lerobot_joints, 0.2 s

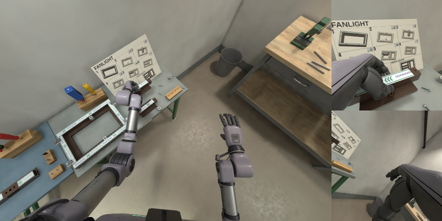R joints -32 9 129 0 -23 0, 402 -293 197, 61 -5 -79, 79 14 60, 96, tips 15 -12 123, 26 105 124, 5 106 125, -16 106 122, -40 102 103. L joints 18 -5 78 -12 -48 58, 646 228 125, 38 -41 -83, -73 -68 -1, 24, tips 16 -28 124, 22 -67 125, 5 -67 125, -13 -67 122, -32 -66 109. Torso joints 608. Base. Camera 216 4 845, 36 3 -93, 8 -100 0
{"right_j1.pos": -31.5, "right_j2.pos": 8.5, "right_j3.pos": 128.8, "right_j4.pos": -0.1, "right_j5.pos": -22.6, "right_j6.pos": 0.2, "right_grip.pos": 100, "right_thumb_x.pos": 15.0, "right_thumb_y.pos": -12.1, "right_thumb_z.pos": 123.1, "right_index_x.pos": 25.9, "right_index_y.pos": 105.4, "right_index_z.pos": 124.4, "right_middle_x.pos": 5.0, "right_middle_y.pos": 106.3, "right_middle_z.pos": 125.3, "right_ring_x.pos": -16.1, "right_ring_y.pos": 106.2, "right_ring_z.pos": 121.7, "right_little_x.pos": -39.7, "right_little_y.pos": 102.0, "right_little_z.pos": 103.2, "left_j1.pos": 18.1, "left_j2.pos": -5.1, "left_j3.pos": 78.4, "left_j4.pos": -12.4, "left_j5.pos": -48.2, "left_j6.pos": 57.9, "left_grip.pos": 25, "left_thumb_x.pos": 15.8, "left_thumb_y.pos": -28.4, "left_thumb_z.pos": 123.8, "left_index_x.pos": 22.3, "left_index_y.pos": -67.4, "left_index_z.pos": 125.0, "left_middle_x.pos": 5.0, "left_middle_y.pos": -67.3, "left_middle_z.pos": 124.7, "left_ring_x.pos": -12.5, "left_ring_y.pos": -66.6, "left_ring_z.pos": 121.7, "left_little_x.pos": -32.0, "left_little_y.pos": -65.9, "left_little_z.pos": 109.1, "t1.pos": 607.8, "forward.pos": 0.0, "left.pos": 0.0, "turn_left.pos": 0.0}

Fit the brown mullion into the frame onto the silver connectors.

{"right_j1.pos": -31.5, "right_j2.pos": 8.5, "right_j3.pos": 128.7, "right_j4.pos": -0.2, "right_j5.pos": -22.6, "right_j6.pos": 0.2, "right_grip.pos": 100, "right_thumb_x.pos": 15.0, "right_thumb_y.pos": -12.0, "right_thumb_z.pos": 123.1, "right_index_x.pos": 25.9, "right_index_y.pos": 105.4, "right_index_z.pos": 124.4, "right_middle_x.pos": 5.0, "right_middle_y.pos": 106.3, "right_middle_z.pos": 125.3, "right_ring_x.pos": -16.1, "right_ring_y.pos": 106.2, "right_ring_z.pos": 121.8, "right_little_x.pos": -39.7, "right_little_y.pos": 102.0, "right_little_z.pos": 103.2, "left_j1.pos": 14.8, "left_j2.pos": 1.8, "left_j3.pos": 89.0, "left_j4.pos": 4.7, "left_j5.pos": -55.5, "left_j6.pos": 44.3, "left_grip.pos": 10, "left_thumb_x.pos": 17.8, "left_thumb_y.pos": -55.4, "left_thumb_z.pos": 113.8, "left_index_x.pos": 21.3, "left_index_y.pos": -51.4, "left_index_z.pos": 120.0, "left_middle_x.pos": 5.0, "left_middle_y.pos": -59.2, "left_middle_z.pos": 122.6, "left_ring_x.pos": -12.5, "left_ring_y.pos": -61.6, "left_ring_z.pos": 120.5, "left_little_x.pos": -32.1, "left_little_y.pos": -64.5, "left_little_z.pos": 109.1, "t1.pos": 607.8, "forward.pos": 0.1, "left.pos": -0.1, "turn_left.pos": 0.0}
